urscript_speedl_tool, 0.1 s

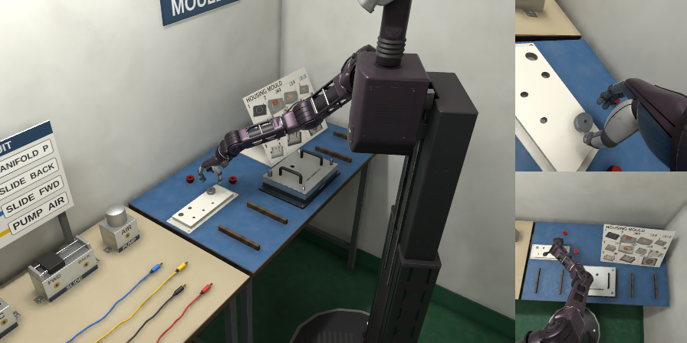R -173 998 1387, 1 100 -1, -94 1 35, 48, tips 12 9 104, 20 70 105, 6 69 105, -8 34 55, -18 33 50. Base. Camera 1070, 0 57 82, 100 0 0

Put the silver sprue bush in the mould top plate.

speedl(in_tool([0.010, 0.003, 0.006, 0.00, 0.00, 0.00]), a=5)
rq_move(104)
set_thumb([0.000, 0.000, 0.000])
set_index([0.000, 0.000, 0.000])
set_middle([0.000, 0.000, 0.000])
set_ring([0.000, 0.000, 0.000])
set_little([0.000, 0.000, 0.000])
set_base([0.000, 0.000, 0.00])
